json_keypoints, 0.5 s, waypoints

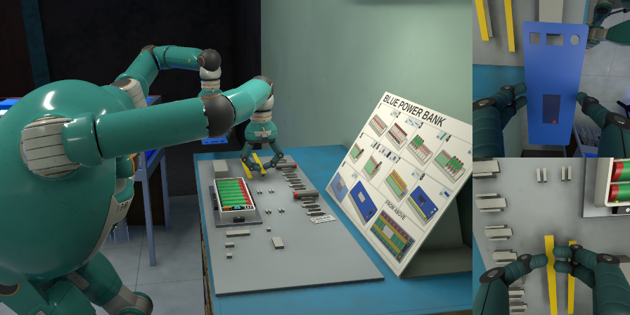R 490 161 33, 1 0 -100, -98 -19 -1, 6, tips 0 -13 129, 12 10 130, -12 10 130. L 328 356 89, 1 0 -100, -98 -19 -1, 76, tips 0 48 146, 12 -45 147, -12 -45 147. Base. Camera 512 -1047 481, -7 94 -32, 100 7 -2
{"right": {"points": [489.0, 160.7, 153.1, 502.8, 163.7, 33.2, 477.0, 158.6, 33.0], "thumb": [0.0, -13.2, 129.2], "index": [11.5, 10.1, 130.4], "middle": [-11.5, 10.3, 130.0]}, "left": {"points": [327.2, 356.0, 208.6, 280.7, 347.0, 88.3, 375.2, 365.4, 88.9], "thumb": [0.0, 47.9, 145.8], "index": [11.5, -45.3, 146.9], "middle": [-11.5, -45.4, 147.1]}, "base": [0.0, 0.0, 0.000]}

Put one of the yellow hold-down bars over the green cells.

{"right": {"points": [455.7, -15.4, 182.3, 466.1, -13.0, 62.4, 446.5, -16.9, 62.3], "thumb": [0.0, -9.3, 127.1], "index": [11.5, 6.9, 128.4], "middle": [-11.5, 8.1, 129.0]}, "left": {"points": [327.3, 355.5, 208.9, 288.0, 347.9, 88.6, 367.9, 363.5, 89.1], "thumb": [0.0, 42.0, 146.0], "index": [11.5, -40.0, 146.9], "middle": [-11.5, -40.5, 147.0]}, "base": [0.0, -0.1, 0.000]}
